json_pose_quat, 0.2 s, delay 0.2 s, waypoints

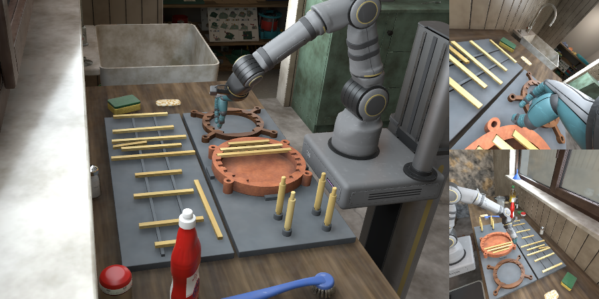R 450 -81 119, 15 6 -99, 0 -100 -6, 9, tips 13 23 104, 13 53 105, 5 36 62. Base. Camera 793 1138 779, -25 -82 -51, -97 25 6
{"arm": {"position": [0.450, -0.081, 0.119], "rotation": [0.029, -0.997, 0.000, -0.075], "gripper": 0.009, "thumb": [0.013, 0.023, 0.104], "index": [0.013, 0.053, 0.105], "middle": [0.005, 0.036, 0.062]}, "base": [0.000, 0.000, 0.000]}

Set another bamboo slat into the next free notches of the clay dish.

{"arm": {"position": [0.587, -0.074, 0.106], "rotation": [0.040, -0.996, -0.004, -0.080], "gripper": 0.007, "thumb": [0.012, 0.025, 0.105], "middle": [0.005, 0.036, 0.063]}, "base": [0.000, 0.000, 0.001]}
